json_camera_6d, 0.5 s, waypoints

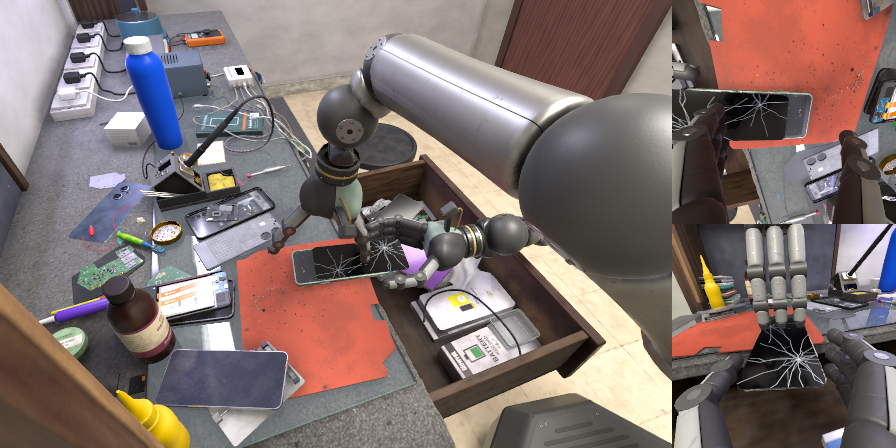R 84 60 671, -98 17 -8, -18 -69 70, 96, tips 0 -57 145, 23 56 147, 0 56 147, -23 55 147. L -26 36 619, -17 72 67, -97 0 -25, 126, tips 0 75 145, 23 -74 146, 0 -74 147, -23 -74 147. Camera 514, 2 -72 -70
{"right": {"position": [0.084, 0.060, 0.671], "rotation": [-0.064, -0.702, -0.709, -0.181, -0.691, 0.700], "gripper": 0.096, "thumb": [0.000, -0.057, 0.145], "index": [0.023, 0.056, 0.147], "middle": [0.000, 0.056, 0.147], "ring": [-0.023, 0.055, 0.147]}, "left": {"position": [-0.026, 0.036, 0.619], "rotation": [0.177, 0.693, -0.699, -0.969, -0.004, -0.249], "gripper": 0.126, "thumb": [0.000, 0.075, 0.145], "index": [0.023, -0.074, 0.146], "middle": [0.000, -0.074, 0.147], "ring": [-0.023, -0.074, 0.147]}}

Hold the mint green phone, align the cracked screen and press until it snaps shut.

{"right": {"position": [0.083, 0.061, 0.669], "rotation": [-0.064, -0.702, -0.710, -0.180, -0.691, 0.700], "gripper": 0.074, "thumb": [0.000, -0.045, 0.145], "index": [0.023, 0.045, 0.147], "middle": [0.000, 0.045, 0.147], "ring": [-0.023, 0.045, 0.147]}, "left": {"position": [-0.042, 0.042, 0.621], "rotation": [0.176, 0.693, -0.699, -0.969, -0.004, -0.248], "gripper": 0.126, "thumb": [0.000, 0.076, 0.145], "index": [0.023, -0.073, 0.147], "middle": [0.000, -0.074, 0.147], "ring": [-0.023, -0.074, 0.147]}}
